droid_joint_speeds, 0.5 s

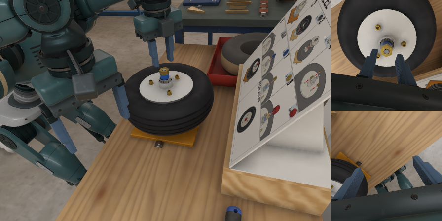R joints 132 53 -115 91 -66 99 -115, 460 -311 255, 1 0 -100, -50 -87 -1, 97. L joints 104 7 -81 73 -80 104 -152, 477 -12 225, 0 0 -100, 65 76 0, 35. Torso joints 260. Base. Camera 685 -541 529, -29 70 -65, 95 30 -10

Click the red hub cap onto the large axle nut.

[0.00, 0.00, 0.00, 0.00, 0.00, 0.00, 0.00, 0.12, 0.18, 0.12, -0.18, 0.09, 0.21, -0.09, 0.71, 0.68, 0.001, 0.000, 0.000, 0.000]
